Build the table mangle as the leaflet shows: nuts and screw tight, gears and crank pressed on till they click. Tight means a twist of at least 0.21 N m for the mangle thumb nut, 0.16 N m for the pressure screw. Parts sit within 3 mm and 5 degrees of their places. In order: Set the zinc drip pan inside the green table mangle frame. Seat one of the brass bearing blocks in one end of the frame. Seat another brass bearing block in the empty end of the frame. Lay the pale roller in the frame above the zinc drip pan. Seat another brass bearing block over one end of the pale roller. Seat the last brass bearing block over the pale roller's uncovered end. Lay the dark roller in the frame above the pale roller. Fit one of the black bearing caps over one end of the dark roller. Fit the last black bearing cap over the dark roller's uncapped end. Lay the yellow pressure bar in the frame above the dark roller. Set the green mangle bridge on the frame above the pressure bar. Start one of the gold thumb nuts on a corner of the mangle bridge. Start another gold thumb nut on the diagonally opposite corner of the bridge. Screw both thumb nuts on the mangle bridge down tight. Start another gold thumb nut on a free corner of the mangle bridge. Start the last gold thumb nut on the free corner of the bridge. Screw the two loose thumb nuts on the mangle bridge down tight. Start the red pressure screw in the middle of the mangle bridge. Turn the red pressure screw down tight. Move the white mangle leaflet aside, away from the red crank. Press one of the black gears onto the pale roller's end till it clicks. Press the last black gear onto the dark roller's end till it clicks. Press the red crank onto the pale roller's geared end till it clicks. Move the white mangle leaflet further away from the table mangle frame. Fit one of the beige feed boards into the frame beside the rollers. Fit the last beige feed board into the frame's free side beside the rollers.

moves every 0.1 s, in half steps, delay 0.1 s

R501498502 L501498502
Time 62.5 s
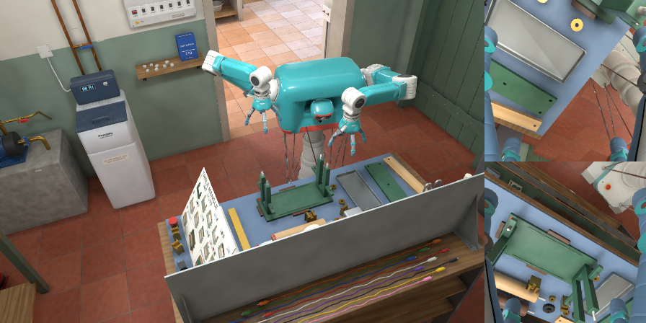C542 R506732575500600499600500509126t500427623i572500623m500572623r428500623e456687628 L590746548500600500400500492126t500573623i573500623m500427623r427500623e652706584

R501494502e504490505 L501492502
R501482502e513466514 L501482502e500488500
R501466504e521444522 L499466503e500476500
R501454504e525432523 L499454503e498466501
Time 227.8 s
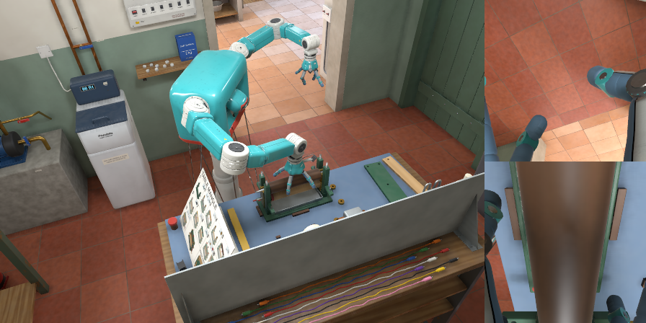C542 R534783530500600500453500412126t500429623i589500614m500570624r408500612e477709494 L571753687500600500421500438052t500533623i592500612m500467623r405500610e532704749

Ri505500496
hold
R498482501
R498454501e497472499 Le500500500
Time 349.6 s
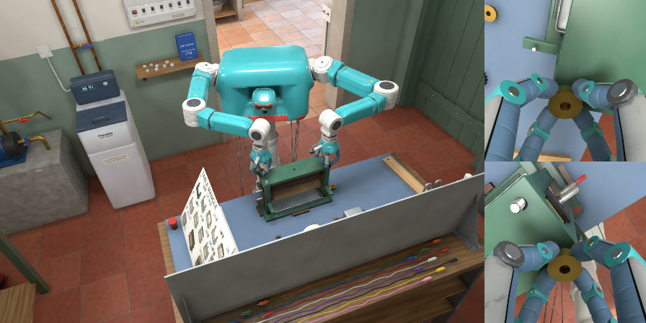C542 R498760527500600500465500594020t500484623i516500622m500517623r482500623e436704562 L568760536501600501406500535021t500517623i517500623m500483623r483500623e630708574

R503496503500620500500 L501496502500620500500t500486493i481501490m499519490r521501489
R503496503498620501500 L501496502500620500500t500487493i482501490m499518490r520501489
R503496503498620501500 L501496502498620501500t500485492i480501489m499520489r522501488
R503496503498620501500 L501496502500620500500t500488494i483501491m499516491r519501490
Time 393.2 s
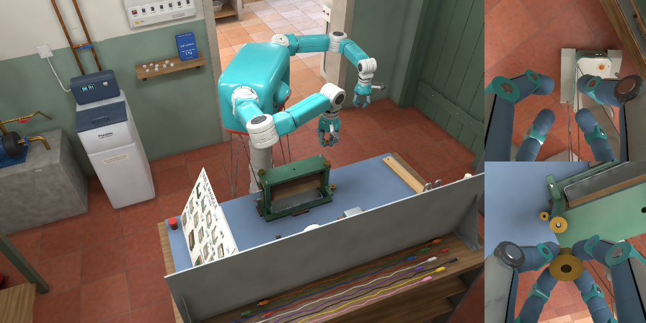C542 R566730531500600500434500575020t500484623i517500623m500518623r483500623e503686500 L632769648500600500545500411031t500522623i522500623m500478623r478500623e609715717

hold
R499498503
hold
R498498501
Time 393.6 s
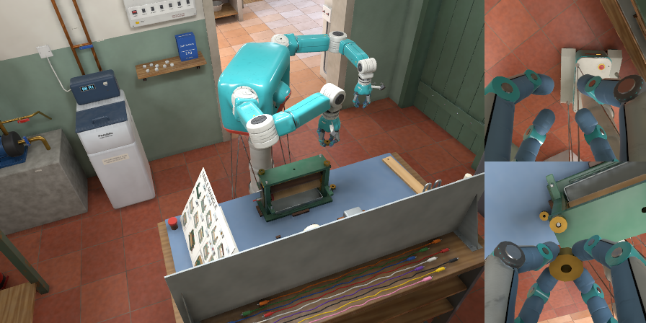C542 R566730531500600500434500575020t500484623i517500623m500518623r483500623e503686500 L631769648500600500545500411031t500522623i522500623m500478623r478500623e609715717

hold
hold
B500500498
B499500491
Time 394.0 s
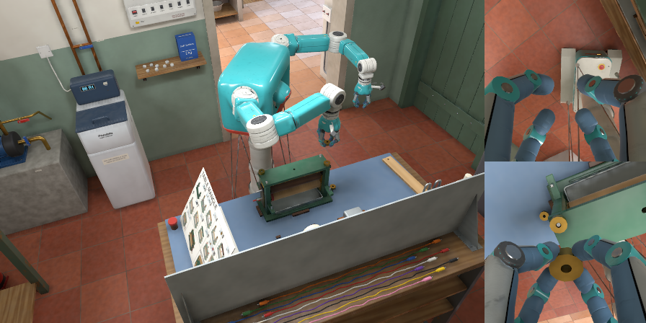C542 R566730531500600500434500575020t500484623i517500623m500518623r483500623e503686500 L631769648500600500545500411031t500522623i522500623m500478623r478500623e609715717

B499500481
B499500471
L497496499 B498499461
R497498499 B497497453
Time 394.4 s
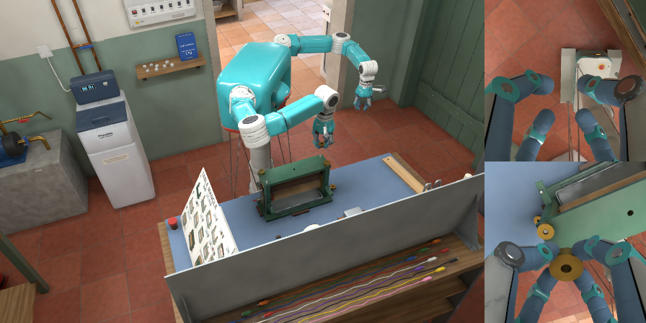C542 R559730528500600500439500579020t500484623i517500623m500518623r483500623e496686501 L631769641500600500540500408031t500522623i522500623m500478623r478500623e613715713

R497498499 L499498498 B497496445
B497494437
B497493430
R498498501502502499500 B496491425
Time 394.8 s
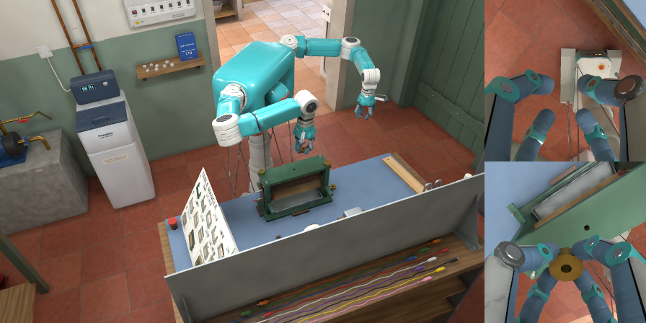C542 R539730522500600500453500588020t500484623i517500623m500518623r483500623e473686505 L629769621500600500524500403031t500522623i522500623m500478623r478500623e622715696

B496488422
R498496501500500500500 L499498498 B495486418
B495483417
R500498500 B495481416
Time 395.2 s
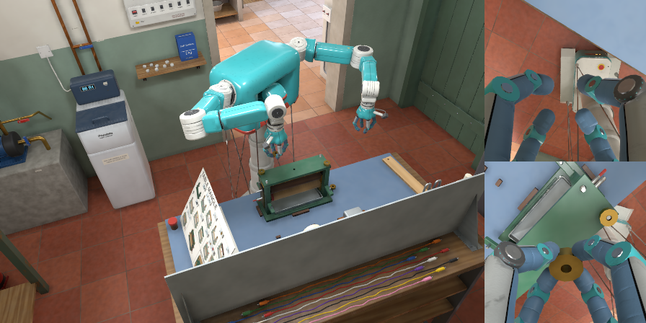C542 R511730519500600500474500596020t500484623i517500623m500518623r483500623e444686517 L621769595500600500502500400031t500522623i522500623m500478623r478500623e631715670

B495478418
L498498501 B495475426
B495472430
B495469437
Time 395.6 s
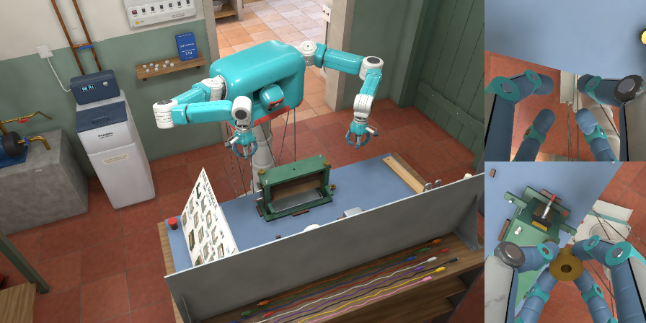C542 R481730522500600500498500600020t500484623i517500623m500518623r483500623e416686536 L607769569500600500477500403031t500522623i522500623m500478623r478500623e634715640

B494467447
R502498499 B494464451
B495463455
B495461466
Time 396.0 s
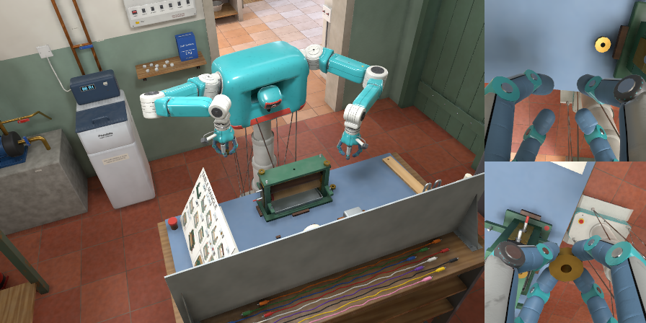C542 R463730528500600500515500599020t500484623i517500623m500518623r483500623e400686553 L594769553500600500462500408031t500522623i522500623m500478623r478500623e633715618

L502498499 B495458483
R505496502 B495458487
hold
hold
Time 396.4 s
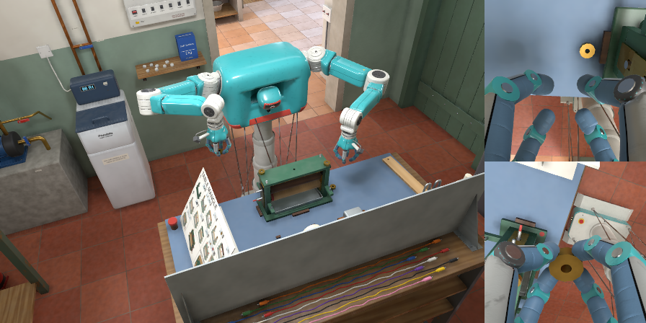C542 R459731529500600500519500598020t500484623i517500623m500518623r483500623e395686560 L591769550500600500458500409031t500522623i522500623m500478623r478500623e631715610

hold
hold
Rt500517491r523500486
hold
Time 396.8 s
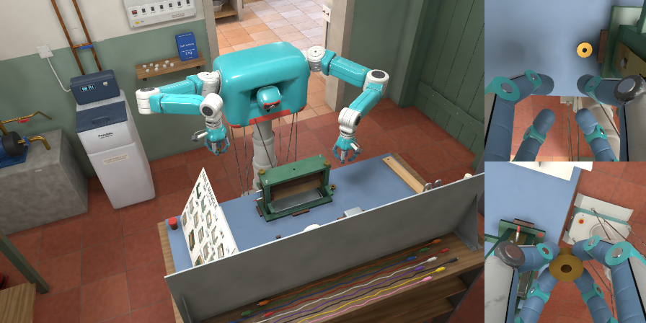C542 R457731530500600500520500598020t500484623i517500623m500518623r483500623e394686562 L589769549500600500457500410031t500522623i522500623m500478623r478500623e631715609

R499496503
hold
L501498502
hold
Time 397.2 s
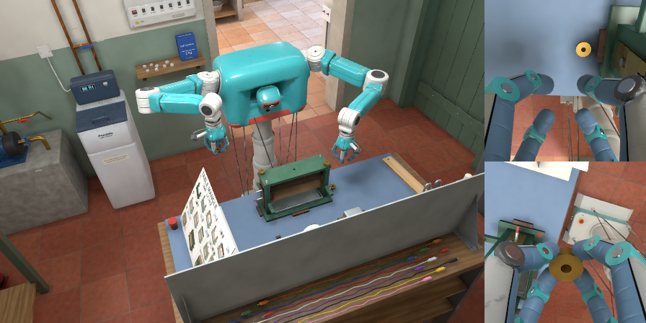C542 R457730531500600500520500598020t500484623i517500623m500518623r483500623e393686562 L589769549500600500457500410031t500522623i522500623m500478623r478500623e631715609

L498502505 B500500500
L496518512
L491538516500502500500
L489560517500502500500
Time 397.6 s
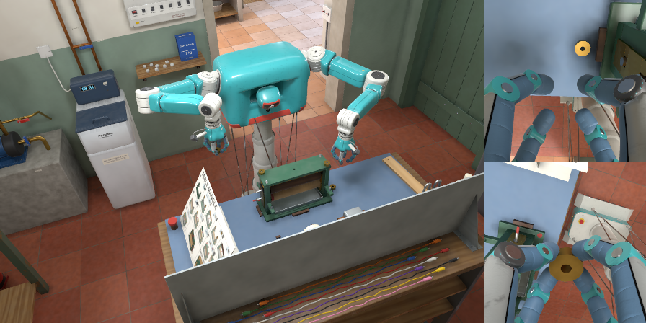C542 R456730530500600500520500598020t500484623i517500623m500518623r483500623e393686563 L588772550500600500456500410031t500522623i522500623m500478623r478500623e631716609

L483572512500504500500
R501496502 L482572491
L485564476
R500498500 L492552482
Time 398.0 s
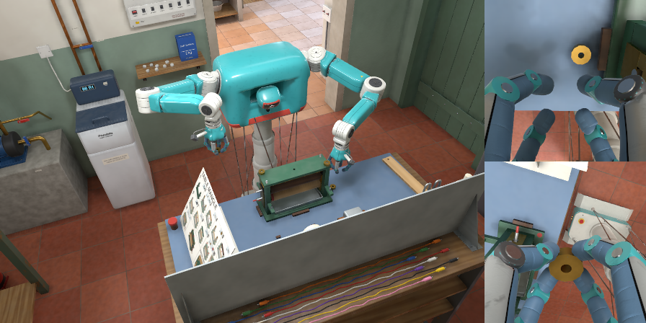C542 R457730531500600500520500598020t500484623i517500623m500518623r483500623e393686563 L585787550500600500454500411031t500522623i522500623m500478623r478500623e629723609

L498536494
L501516502
hold
hold
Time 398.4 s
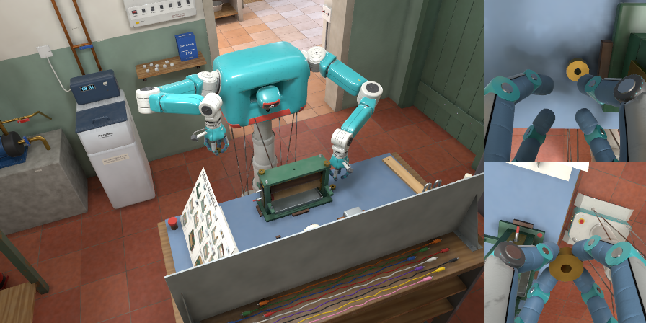C542 R457730531500600500520500598020t500484623i517500623m500518623r483500623e394686562 L584794549500600500454500411031t500522623i522500623m500478623r478500623e626728607

hold
L499500503
L497506503
L496508501
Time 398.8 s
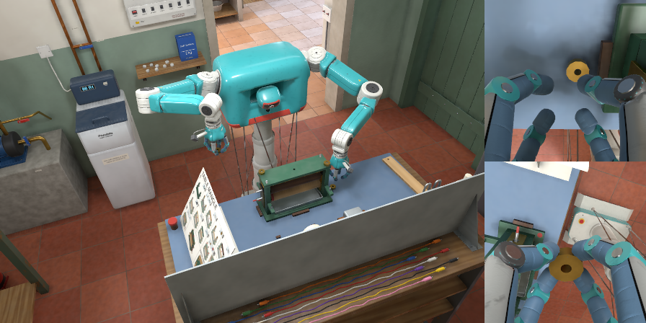C542 R457730531500600500520500598020t500484623i517500623m500518623r483500623e394686562 L584795549500600500454500411031t500522623i522500623m500478623r478500623e626728607

L496508501
L496508501
L496508501
L496508501
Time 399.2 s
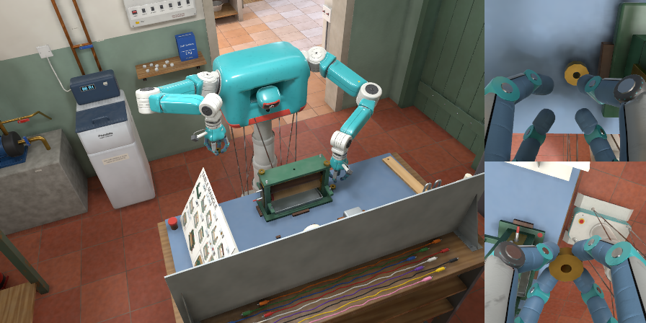C542 R457730530500600500520500598020t500484623i517500623m500518623r483500623e394686562 L584797549500600500455500411031t500522623i522500623m500478623r478500623e625729607

R497496503 L494508500
L494508500
L496508501
L496508501
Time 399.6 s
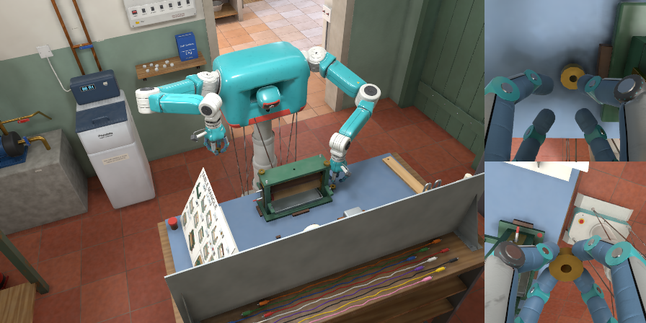C542 R456730531500600500520500598020t500484623i517500623m500518623r483500623e393686562 L583800548500600500455500411031t500522623i522500623m500478623r478500623e624731607

L496508501
L496508501
L498508501
L498508501
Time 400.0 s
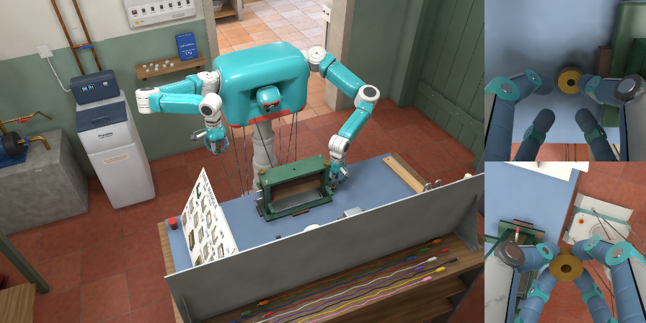C542 R456730531500600500520500598020t500484623i517500623m500518623r483500623e393686562 L582802548500600500455500411031t500522623i522500623m500478623r478500623e623732606

L497508503
L497508503
L496508501498500501500
L496508501
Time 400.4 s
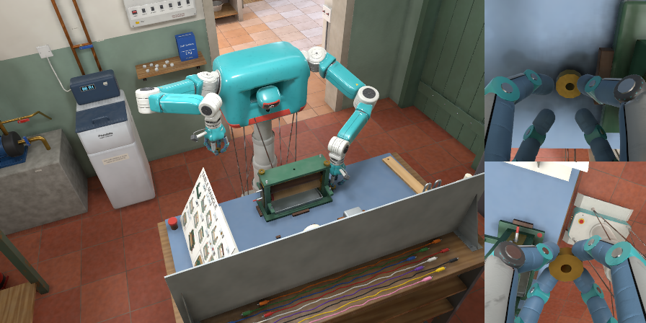C542 R456730531500600500520500598020t500484623i517500623m500518623r483500623e393686562 L582804548500600500455500411031t500522623i522500623m500478623r478500623e623733606

L496508501
L498510501
L498510501
L498508501
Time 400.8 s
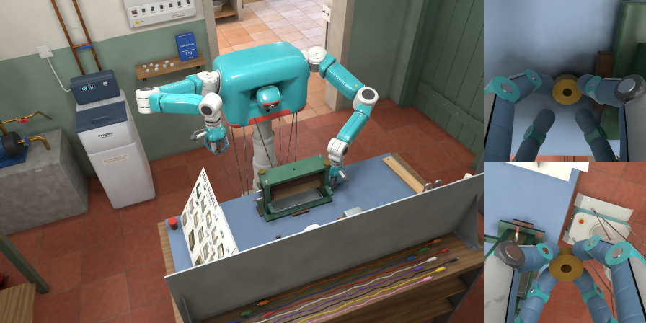C542 R456730531500600500520500598020t500484623i517500623m500518623r483500623e393686562 L581807548500600500455500411031t500522623i522500623m500478623r478500623e622735606

L498508501
L499508503
L499508503
L501508502
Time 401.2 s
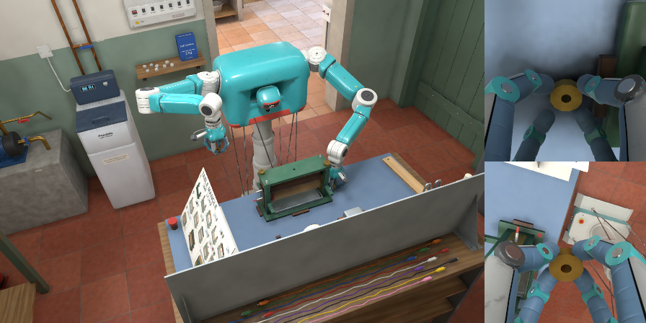C542 R456730531500600500520500598020t500484623i517500623m500518623r483500623e393686562 L581809548500600500455500411031t500522623i522500623m500478623r478500623e621736606

L501510502
L501508502
L498504501
L498500501
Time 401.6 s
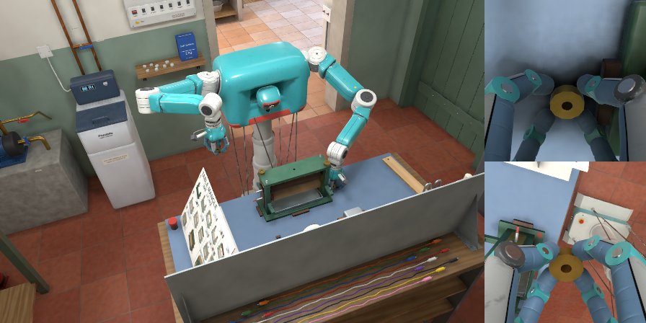C542 R457730531500600500520500598020t500484623i517500623m500518623r483500623e393686562 L581812548500600500455500411031t500522623i522500623m500478623r478500623e621737606

hold
hold
Lt500495500i495500500m500504500r505500500
hold
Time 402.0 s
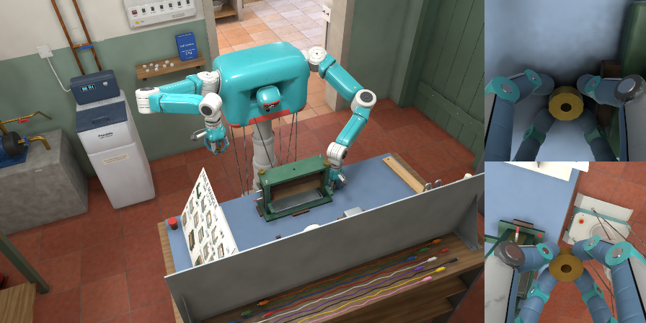C542 R457730531500600500520500598020t500484623i517500623m500518623r483500623e393686562 L581812548500600500455500411031t500522623i522500623m500478623r478500623e620738606

Lt500495500i495500500
Lt500495500i495500500m500504500
Rt500516491m501475486r524500485 Lt500498499i497500499m500501500r503500499
Lt500492496i488500494m500511495r513500494
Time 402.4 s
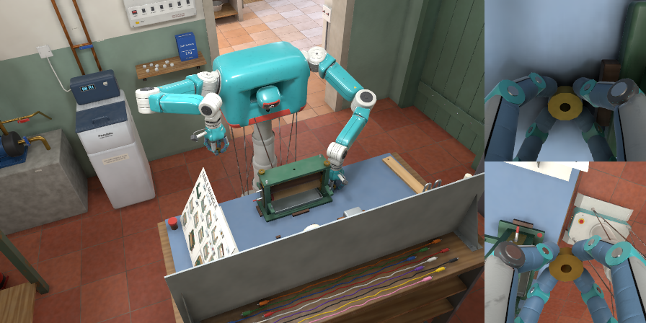C542 R456730531500600500520500598020t500484623i517500623m500518623r483500623e393686562 L581812548500600500455500411024t500518624i518500624m500481623r481500624e620737606

Rm501475486 Lt500486492i480500488m500520489r521500488
Rm501476486 Lt500483490i476500485m500524486r525500485
Rm501476486 Li477500486m500522487
Rm501476486 Lt500484491
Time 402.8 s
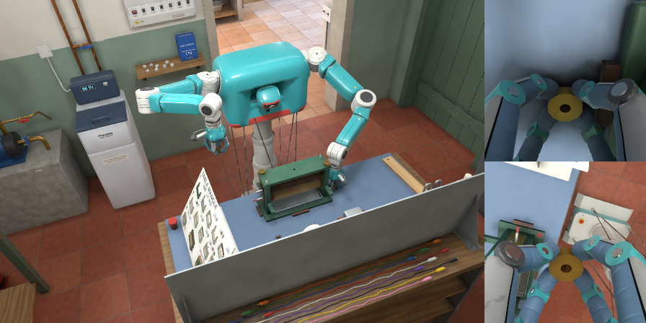C542 R457730531500600500520500598020t500484623i517500623m500518623r483500623e393686562 L581812548500600500455500411020t500516623i516500622m500483622r483500622e620737606

Rm501476486
Rm501476486
Rm501476486
Rm501476486 L501486502
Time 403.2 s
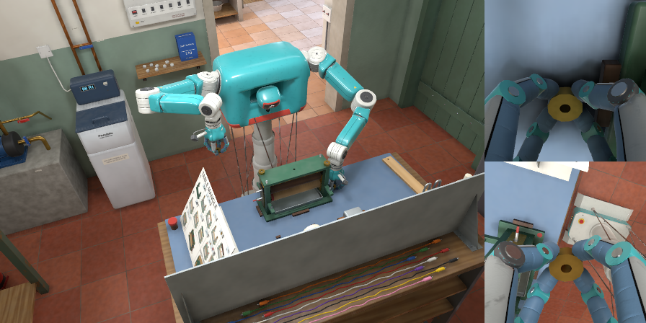C542 R457730531500600500520500598020t500484623i517500623m500518623r483500623e393686562 L581812548500600500455500411020t500516622i516500622m500483622r483500622e620738606

Rm501476486 L501460502
Rm501476486 L505430502500498500500
Rm501476486 L515400505500494500500
Rm501476486 L521384512500484500500
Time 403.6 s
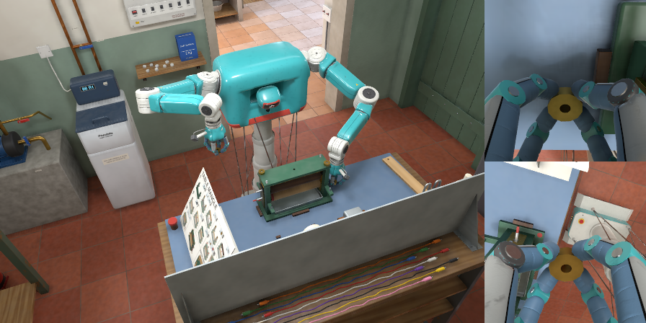C542 R457730530500600500520500598020t500484623i517500623m500518623r483500623e393686562 L582802548500600500456500410020t500516622i516500622m500483622r483500622e623734606

Rm501476486 L522378522500466500500
Rm501476486 L521378531500450500500
Rm501476486 L520378533500440500500
Rm501476486 L513382531501434502500
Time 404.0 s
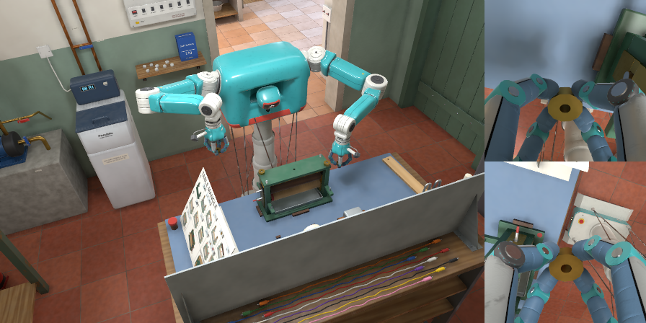C542 R457730531500600500520500598020t500484623i517500623m500518623r483500623e393686562 L587776553500600499483499402020t500516622i516500622m500483622r483500622e631721610

Rm501476486 L498386526501424502500
Rm501476486 L473402514502416499500
Rm502476486 L441436495502412499500
Rm502476486 L416470478501412502500
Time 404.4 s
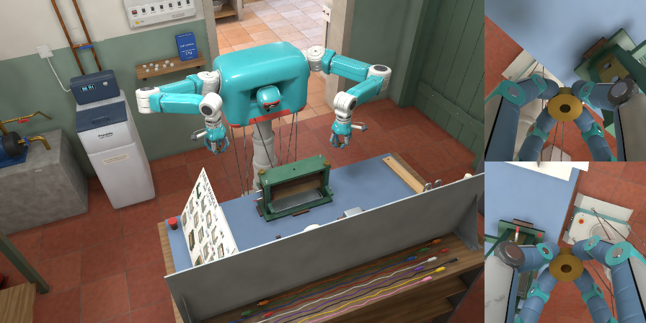C542 R457730531500600500520500598020t500484623i517500623m500518623r483500623e393686562 L584754557500600499539499408020t500516622i516500622m500483622r483500622e634710612

Rm502476486 L404498468501412502500
Rm502476486 L412510467500412500500
Rm502476486 L437510478500414500500
Rm502476486 L466504488500422500500
